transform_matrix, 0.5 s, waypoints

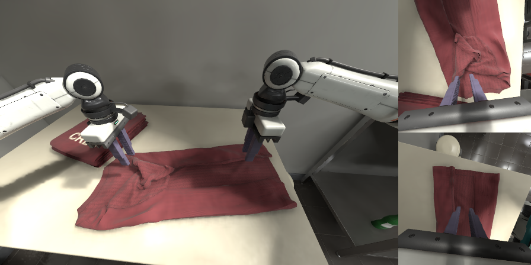R 431 -160 121, 0 0 -100, -100 0 0, 26. L 435 245 96, 0 1 -100, -100 6 0, 31. Base. Head 0 42. Camera 154 0 463, 74 0 -67, 0 -100 0
right matrix: 0.000 -1.000 0.002 0.431 -1.000 0.000 0.001 -0.160 -0.001 -0.002 -1.000 0.121; gripper: 0.026
left matrix: -0.060 -0.998 0.002 0.435 -0.998 0.060 0.007 0.245 -0.007 -0.001 -1.000 0.096; gripper: 0.031
base: 0.000 0.000 0.000
head: 0.000 0.734

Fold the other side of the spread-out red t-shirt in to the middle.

right matrix: 0.003 -1.000 0.007 0.431 -1.000 -0.003 -0.001 -0.160 0.001 -0.007 -1.000 0.122
left matrix: -0.082 -0.997 0.002 0.401 -0.997 0.082 -0.001 0.185 0.001 -0.002 -1.000 0.106; gripper: 0.036
